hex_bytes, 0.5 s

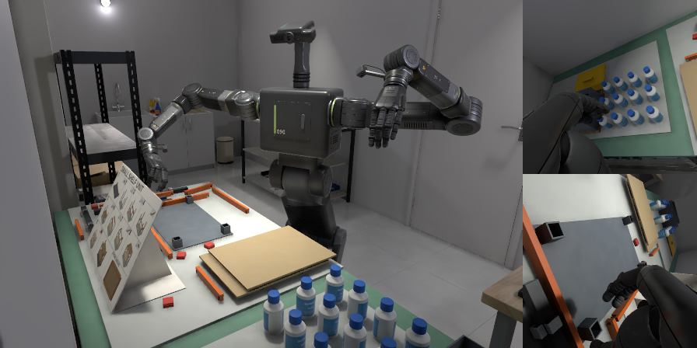R -445 490 1381, -23 92 -33, 83 1 -56, 48, tips 15 15 125, 24 78 125, 6 79 125, -10 40 66, -22 39 59. L 312 191 917, 0 100 0, 51 0 86, 96, tips 15 12 123, 21 -106 124, 4 -106 125, -13 -107 122, -28 -104 102. Base. Camera 598, 0 30 95, 100 0 0

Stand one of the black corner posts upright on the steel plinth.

4FE563A869748CAC297FE8008008008008008008008008008008008008008008008067F8800800800800000800800800800800800800800800800800800800800800800800800
